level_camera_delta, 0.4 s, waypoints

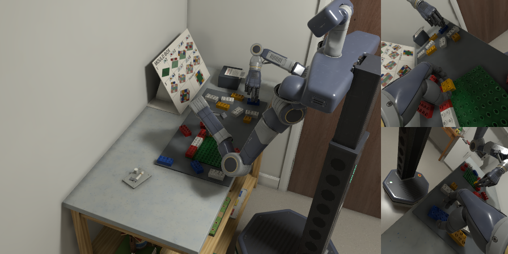R 365 1220 1819, 0 100 -1, -18 -1 -98, 39, tips 15 20 125, 24 73 126, 6 74 125, -10 40 66, -22 39 59. L 125 1220 1531, 1 100 -1, -40 0 -91, 26, tips 15 -26 124, 24 -67 126, 6 -67 125, -10 -43 56, -22 -42 51. Base. Camera 1269, 2 62 79, 100 -3 0

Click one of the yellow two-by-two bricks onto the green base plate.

R500500500500500500499t500500500i500500500m501500500r500500500l500500500 L498509502500500500485t502478493i499511497m499511496r500500500l501501501 B500500500
